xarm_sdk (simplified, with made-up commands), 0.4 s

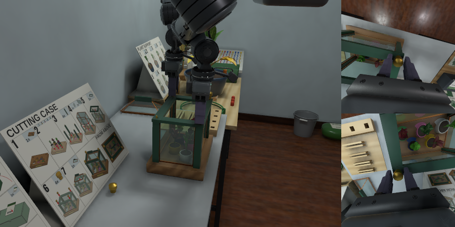R 353 -51 210, 0 0 -100, 10 99 0, 33. L 243 193 210, 0 0 -100, 7 100 0, 33. Base. Camera 244 1056 571, 10 -92 -38, -99 -12 3
right.set_servo_cartesian([353.3, -51.3, 210.0, -180.0, 0.2, 174.2])
right.set_gripper_position(296)
left.set_servo_cartesian([243.3, 193.0, 209.6, -179.9, -0.1, 176.2])
left.set_gripper_position(295)
base.move(0.0, 0.0, 0.0)

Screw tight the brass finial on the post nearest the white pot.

right.set_servo_cartesian([353.5, -51.2, 210.4, -180.0, 0.2, 174.2])
right.set_gripper_position(0)
left.set_servo_cartesian([243.3, 193.0, 209.6, -180.0, -0.1, 176.1])
left.set_gripper_position(0)
base.move(0.0, 0.1, 0.0)
